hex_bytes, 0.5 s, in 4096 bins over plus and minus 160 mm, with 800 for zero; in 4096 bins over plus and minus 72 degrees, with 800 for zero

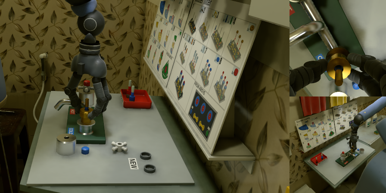R -139 412 1014, -1 100 -1, 92 0 -40, 31, tips 0 -27 176, 15 26 178, -15 27 178. Camera 510, 3 33 94, 100 -10 0

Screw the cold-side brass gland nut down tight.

8028057FE8008008F3E6780083A7EC8007DB7F38007D07FA
